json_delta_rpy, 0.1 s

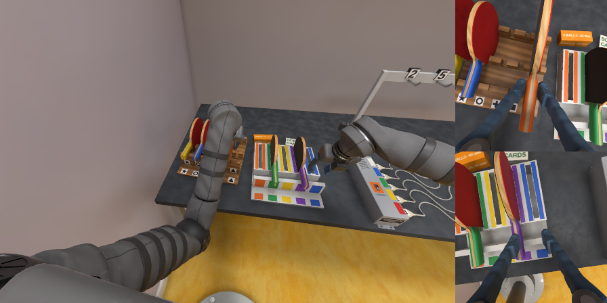R 584 -217 930, 38 3 -92, 8 -100 0, 42. L 621 126 947, 52 3 -86, 5 -100 0, 22. Camera 100 19 1430, 70 16 -70, 23 -97 0

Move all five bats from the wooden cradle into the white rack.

{"left": {"position": {"x": -5.1, "y": -21.7, "z": 0.5}, "rotation": {"roll": -0.1, "pitch": -0.1, "yaw": 0.6}, "grip": 0.00}}
